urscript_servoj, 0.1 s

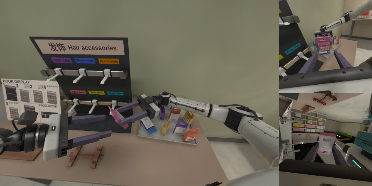R joints 52 46 -69 89 -16 65 -101, 416 -26 255, -23 97 8, -97 -23 0, 57. L joints 69 67 -80 128 -70 28 -37, 399 40 246, 21 -88 -43, -97 -23 0, 74. Torso joints 356. Base. Head -18 38. Camera 152 -27 578, 75 -24 -62, -31 -95 0
servoj([0.9061, 0.8020, -1.2004, 1.5460, -0.2839, 1.1293, -1.7656]) # right
rq_move(142) # right
servoj([1.2040, 1.1663, -1.3968, 2.2347, -1.2169, 0.4821, -0.6375]) # left
rq_move(108) # left
set_torso([0.356])
set_base([0.000, 0.000, 0.0000])
set_head([-0.3139, 0.6638])

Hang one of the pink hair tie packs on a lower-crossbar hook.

servoj([0.9076, 0.8023, -1.2016, 1.5459, -0.2849, 1.1298, -1.7643]) # right
rq_move(150) # right
servoj([1.1975, 1.1542, -1.3984, 2.2277, -1.2182, 0.4729, -0.6380]) # left
set_base([0.000, 0.000, -0.0002])
